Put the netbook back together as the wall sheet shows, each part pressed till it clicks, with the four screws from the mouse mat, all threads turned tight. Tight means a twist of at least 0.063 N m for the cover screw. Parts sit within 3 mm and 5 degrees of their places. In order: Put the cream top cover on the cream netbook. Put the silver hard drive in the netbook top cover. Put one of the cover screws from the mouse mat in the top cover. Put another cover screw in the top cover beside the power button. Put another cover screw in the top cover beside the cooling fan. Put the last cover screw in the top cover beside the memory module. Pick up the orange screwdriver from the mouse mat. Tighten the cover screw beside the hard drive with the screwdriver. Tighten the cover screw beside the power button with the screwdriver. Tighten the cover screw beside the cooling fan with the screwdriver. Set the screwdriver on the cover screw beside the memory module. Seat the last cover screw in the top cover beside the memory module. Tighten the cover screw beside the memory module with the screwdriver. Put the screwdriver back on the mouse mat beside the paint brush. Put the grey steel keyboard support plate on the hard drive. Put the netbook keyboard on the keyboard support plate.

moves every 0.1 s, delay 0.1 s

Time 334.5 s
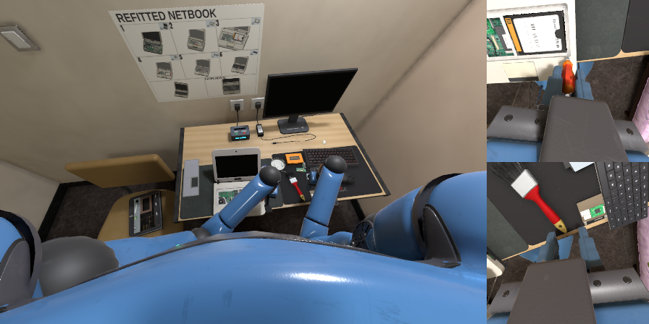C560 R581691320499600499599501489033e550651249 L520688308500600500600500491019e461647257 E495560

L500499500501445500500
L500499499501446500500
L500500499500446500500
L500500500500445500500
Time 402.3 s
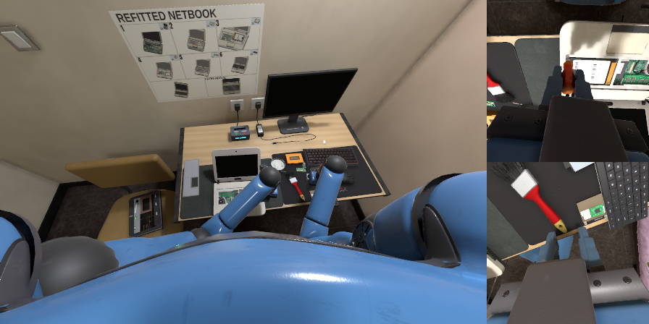C560 R581691320499600499599501489033e550651249 L520688308500600500400500504020e461647256 E495560

L500494501500462500500
L500495503500459500500
L499497504500458500500
L499499506500458501500
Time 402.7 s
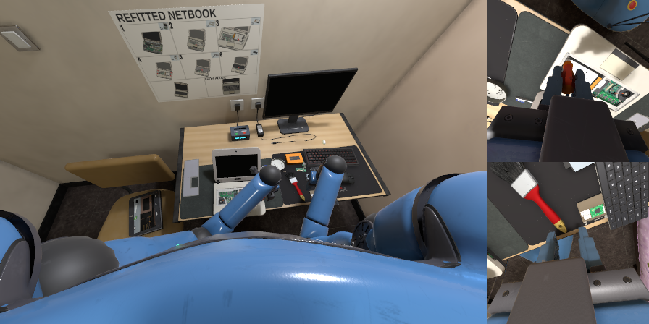C560 R581691320499600499599501489033e550651249 L520686308500600500412500452020e462647257 E495560

L499500507500459501500
L499500507500459500500
L499500507500458500500
L500499507500458500500
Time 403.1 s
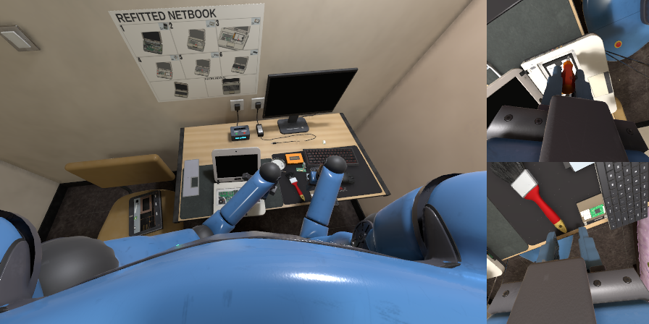C560 R581691320499600499599501489033e550651249 L520686311499600500458500409020e463647259 E495560

L500499507501458500500
L499500507501458500500
L499500507500458500500
L499500507500459500500
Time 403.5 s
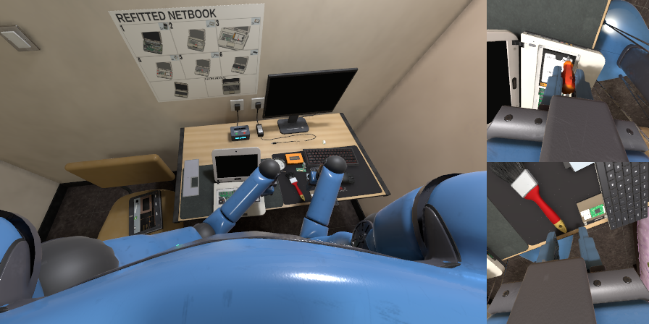C560 R581691320499600499599501489033e550651249 L520686314499600500521500402020e463646260 E495560

L499499507500459500500
L499499507500458500500
L499500507500458500500
L499500507501458500500
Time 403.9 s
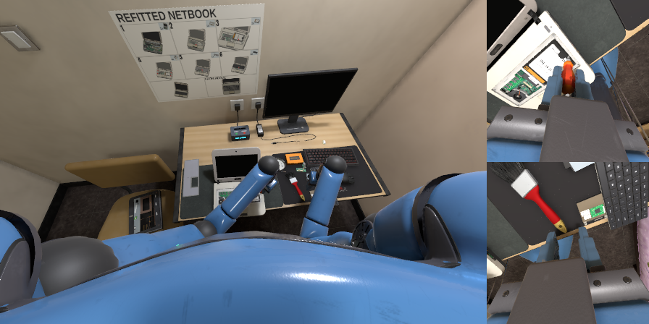C560 R581691320499600499599501489033e550651249 L519686317500600500576500435020e464645262 E495560

L500499508501458500500
L500499508500459500500
L499500507500459500500
L499500507500458500500
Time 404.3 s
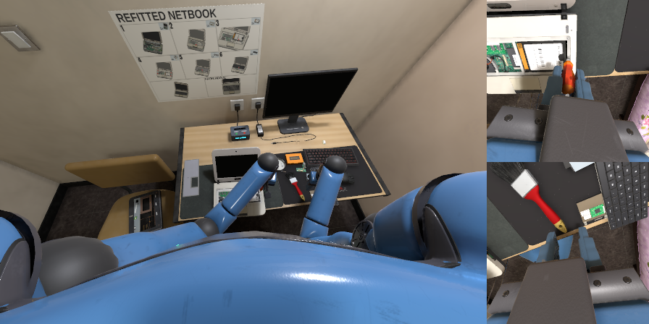C560 R581691320499600499599501489033e550651249 L519686321500600500600500493020e465644264 E495560

L499500507501458500500
L499500507501458500500
L499499507500458500500
L499499507500458500500
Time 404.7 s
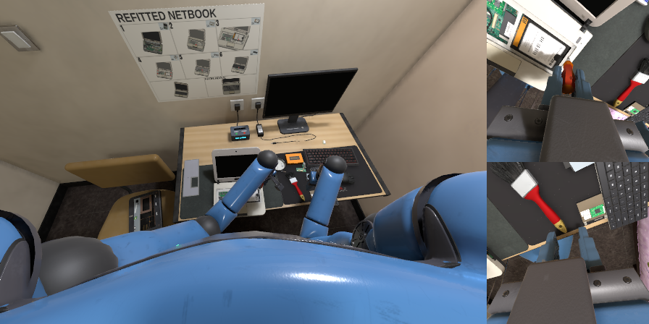C560 R581691320499600499599501489033e550651249 L519686324499600500584500554020e466644266 E495560

L500500507500459500500
L500500506500459500500
L499500505501458500500
L499501503501458500500
